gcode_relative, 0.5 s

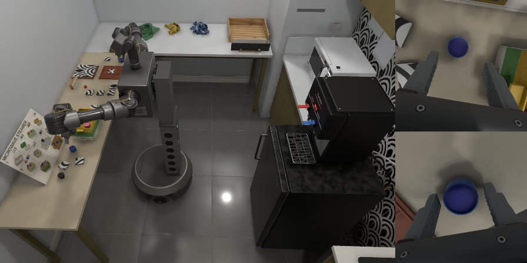R 392 -779 27, 13 -5 -99, -37 -93 0, 58. L 510 267 128, 29 -3 -96, -9 -100 0, 58. Base. Camera -355 1399 1522, 1 -65 -76, -100 -2 0

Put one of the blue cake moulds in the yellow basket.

T2 G91 G1 X1.6 Y2.0 Z-22.2 A0.0 B-0.3 C-1.1 S57.9
